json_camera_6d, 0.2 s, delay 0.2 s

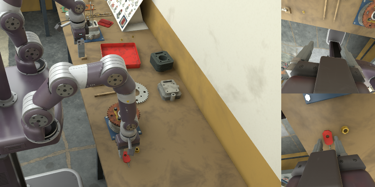R -64 267 1406, -9 72 69, 94 -16 29, 41. L -287 -213 1478, -8 71 69, 32 68 -66, 94. Base. Camera 1199, 9 -72 -69
{"right": {"position": [-0.064, 0.267, 1.406], "rotation": [-0.320, -0.679, 0.661, 0.943, -0.162, 0.290], "gripper": 0.041}, "left": {"position": [-0.287, -0.213, 1.478], "rotation": [0.943, -0.170, 0.286, 0.322, 0.679, -0.660], "gripper": 0.094}, "base": [0.000, 0.000, 0.000]}

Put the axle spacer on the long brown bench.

{"right": {"position": [-0.056, 0.189, 1.336], "rotation": [-0.320, -0.679, 0.661, 0.943, -0.162, 0.290], "gripper": 0.041}, "left": {"position": [-0.288, -0.213, 1.478], "rotation": [0.943, -0.171, 0.284, 0.322, 0.678, -0.661], "gripper": 0.094}, "base": [0.000, 0.000, 0.000]}
